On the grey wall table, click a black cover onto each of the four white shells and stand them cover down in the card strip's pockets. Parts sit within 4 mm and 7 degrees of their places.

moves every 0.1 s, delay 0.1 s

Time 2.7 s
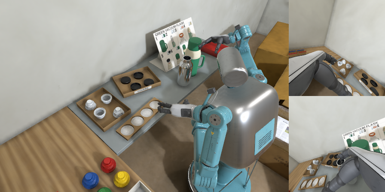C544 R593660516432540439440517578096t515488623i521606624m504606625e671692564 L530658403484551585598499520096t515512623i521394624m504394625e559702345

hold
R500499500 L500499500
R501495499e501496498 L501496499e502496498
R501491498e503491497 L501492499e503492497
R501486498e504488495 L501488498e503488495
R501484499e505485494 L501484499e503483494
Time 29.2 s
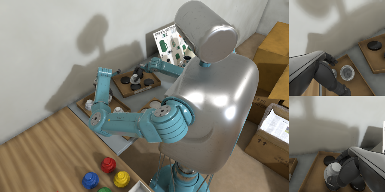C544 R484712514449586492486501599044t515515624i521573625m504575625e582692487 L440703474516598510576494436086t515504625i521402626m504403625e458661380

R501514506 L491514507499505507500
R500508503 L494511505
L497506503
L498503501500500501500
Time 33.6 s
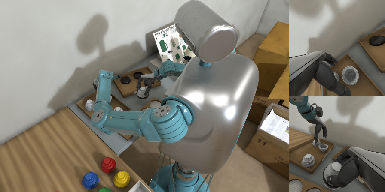C544 R496707474469589466427500568042t517516624i522572625m503574625e597688492 L437708477507599507573500431086t515504625i521402626m504403625e460661383

R509508469500486500500t503541487i499475492
R508515475499490500500t503534491i499479494m501488497
R506521483499494500500t502533491i498480494
R503522489
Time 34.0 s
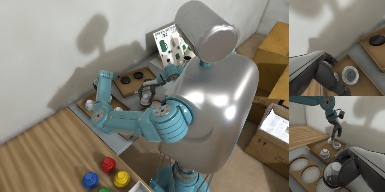C544 R501710461477589461415501552042t517515624i523572625m504574625e599688491 L437709477507599507573500431086t515504625i521402626m504403625e460661383

R501516494500499500500
R501509497
R500504499
hold
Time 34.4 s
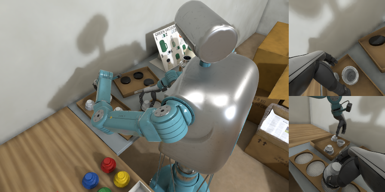C544 R502717457478589460413501550043t517515624i522572625m504574625e602689488 L437709477507599507573500431086t515504625i521402626m504403625e460661383

hold
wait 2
R500501500 L501502502t500498500i500501500m500501500
R500504500501500501500 L502505505t500485501i500509501m500505500
R500509500 L504511510t500497500i500502500m500501500
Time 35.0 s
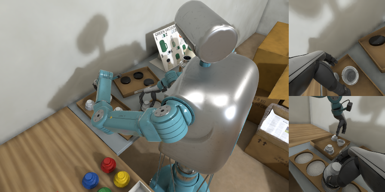C544 R502718457478589460413501550043t517515624i522572625m504574625e602689488 L437709477507599507573500431086t515503625i521403626m504403625e460661383

R500513500501500501500 L505516513t500485501i500510501m500506500
R501515500501500501500 L504522509t500507499i500496499m500499500
R501514500 L501524504
R500512499 L500522501m500497500
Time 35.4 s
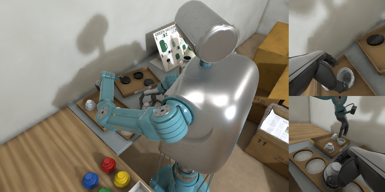C544 R502723457477589462413499550043t517515624i522572625m504574625e604690486 L438716481507600507572500431069t515492626i521410626m504407625e464663388

R499509500 L500519500
R500505501 L500512500
R500502500 L500507500
R500501500
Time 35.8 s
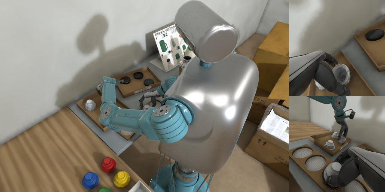C544 R502727457477589462413499550043t517515624i522572625m504574625e604690485 L438723481507599507572500431082t515502624i521404625m504405625e467665390

hold
hold
Rt501517497i499490498m500494498 Lt500495500i500505500m500505500
Rt499500500i500499500m500499500
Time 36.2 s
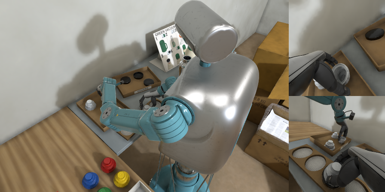C544 R502727457476589462413498550043t517515624i522572625m504574625e604690485 L438724481507599507573500431082t515502624i521404625m504405625e467665390

Rt500499500i500501500m500501500 Lt500495500i500505500
Rt500499500i500501500m500501500 Lt500496500i500505500m500505500
Rt500500499i500502500m500502500 Lt500495500i500505500m500505500
Rt500499500i500502500m500502500 Li500505500m500505500
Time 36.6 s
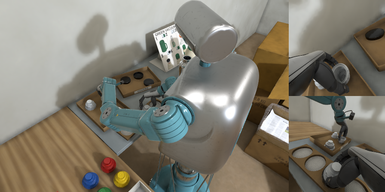C544 R502727457476589462413498550049t518511624i522575625m503576625e604690485 L438724481507599507573500431069t515496624i521411625m504411625e467665390

R500500500t499495500i500508500m501508500 Lt500496500i500505500m500505500
R500499500t498491500i499514500m501515500 Lt500498500i500502500m500501500
R500494500t498494500i499511500 Lt500492500i500505500m500502499
R500489500t498498500m500505500 Lt500485500i500508500m500503499
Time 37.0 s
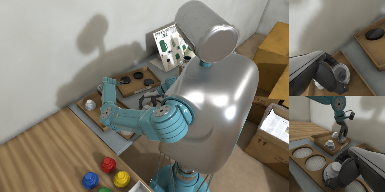C544 R502727457477589462413499550066t517505624i522586626m504587625e604690485 L438724481507599507573500431065t515494624i521414625m504414626e467665390

R500481500i500501500m500499500 Lt501483499i500510500m500505499
R500475500e494497509 L500499500t501483499i499511500m500506500
R499473501498501501500 L500494500e495495498
R498475502495501502500m500499500 L500486500i499512499m500507499
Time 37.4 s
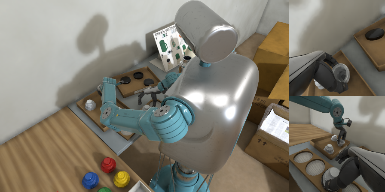C544 R502718457476589461413498550069t515505624i521589625m504589625e603689487 L439724481507599507573500431062t515491625i521415626m504415625e467665390

R497479504492501503500 L500475500500500499500i500511499
R497484506490502504500 L501466500500499498500
R497487507488503505500 L502466498501497496500
R497488506488503505500 L504470495502495492500
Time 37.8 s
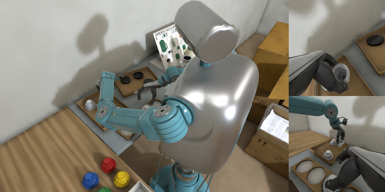C544 R500709459471582451415500552069t515505624i521589626m504588625e603687491 L439712481509599508573499432061t515492625i521416625m504416625e464662388

R496488506488502505500 L506477493502492489500
R496488506488502505500 L507483492502490486500
R496489507488503505500 L508487492503490485500
R496489506488503505500 L508488491503489485500
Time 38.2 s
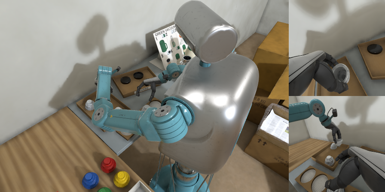C544 R498703461463570439417504555068t515505624i521589626m504588625e606685493 L442703478524596514580488441061t515492625i521416625m504416625e461660385

R496489505488502505500 L508488490503489485500
R496489506488502505500 L509488491503489484500
R496489506488503505500 L509488491503489484500
R496489506487503505500 L509488491503489485500
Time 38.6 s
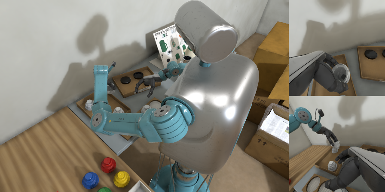C544 R496698463456555429418508557068t515505624i521589626m504588625e609683494 L446697475543587524584471454061t515492625i521416625m504416625e460662381

R496489506488503505500 L509488490503490485500e497503490
R496489506488503505500 L509488490502490485500
R497489505488502505500 L509488491503490485500
R497489505488502505500 L509488491503489485500
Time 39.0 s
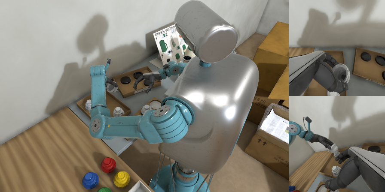C544 R494693465449538423420513559068t515505624i521589626m504588625e610682495 L451692471556575535582455466061t515492625i521416625m504416625e459664377

R496489505488503505500 L509489490503489484500
R496490505488503505500 L509489490503489484500
R496489505488503505500 L509489490503489485500
R496489505488502505500 L510488491503490485500t500484499m501505500
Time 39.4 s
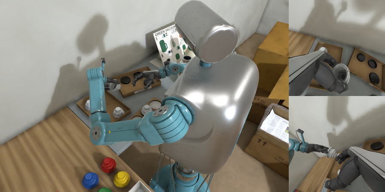C544 R493687467444520419421517559068t515505624i521589626m504588625e611681496 L455686467565559548575438477061t515492625i521416625m504416625e460668372

R495489505488502505500 L510488491503490484500
R495489504488503505500 L510489490503490484500
R496489504487503505500 L510489490503489485500
R496490504488502505500 L511489490503489485500
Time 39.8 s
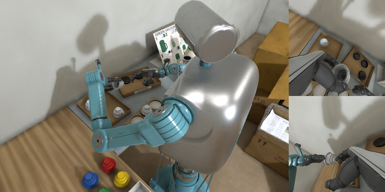C544 R490681469440501420422522558068t515505624i521589626m504588625e610680496 L460680464567541561562423484061t515492625i521416625m504415625e462673367

R496489505488503505500 L511489491503490485500
R496489505488503505500 L511489491503490485500
R496489504488503505500 L511489491503489485500
R495489504488502505500 L512489491503489484500
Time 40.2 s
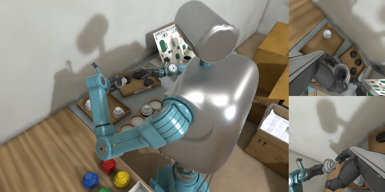C544 R489676472438482424422527557068t515505624i521589626m504588625e610682495 L464675460563524574545411489061t515492625i521416625m504415626e465678363

R495490504488502505500 L512488491503490484500
R496490504488503505500 L511489491503490485500
R496489504488503504500 L512490494503490486500
R496490503489502504500 L513490498503492488500
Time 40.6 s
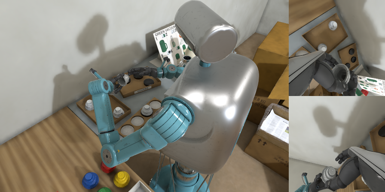C544 R487671474437464431422531555068t515505624i521589626m504588625e607689486 L469669457554507584526404491061t515492625i521416625m504415626e470683359

R496492503491502504500 L513492504502494491500t502484498m500505499
R497494502493502503500 L512496509501496494500
L509499509
R500499500 L505499506
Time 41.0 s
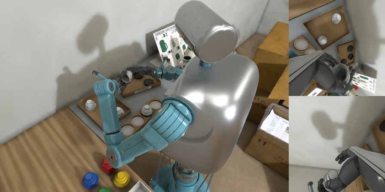C544 R485667475437453437422534553068t515505624i521589626m504588625e605692481 L474666459547498588515402490061t515492624i521416625m504416625e474686360

hold
L501500500
hold
hold
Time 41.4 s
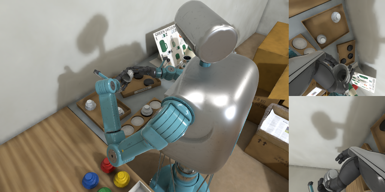C544 R485667475437453438422534553068t515505624i521589626m504588625e605692480 L475666460547498588515402490061t516492624i521416625m504416625e475686361

hold
R498500498
R496499495
R493499490499501501500
R490500486
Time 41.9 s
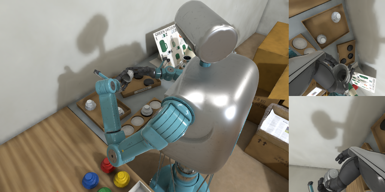C544 R484667473437453438422534553068t515505624i521589626m504588625e604692481 L475666460547498588515402490061t516492624i521416625m504416625e475686361

R489500484
R490500485
R493500489 L500500501
R495500494
